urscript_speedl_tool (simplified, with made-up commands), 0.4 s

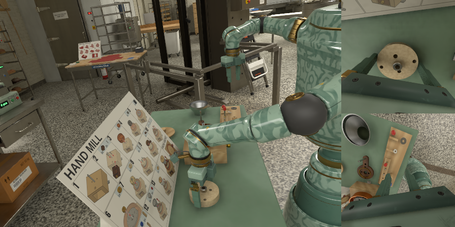R 270 380 1160, 0 100 0, 94 0 35, 39. L 31 577 610, 0 100 0, 45 0 89, 108. Base. Camera 598, -6 41 91, 99 14 0

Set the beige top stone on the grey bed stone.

right: speedl(in_tool([0.000, 0.000, 0.000, 0.00, 0.00, 0.00]), a=5)
right: rq_move(164)
left: speedl(in_tool([0.002, 0.001, -0.014, 0.00, 0.01, 0.00]), a=5)
left: rq_move(51)
set_base([0.000, 0.000, 0.000])
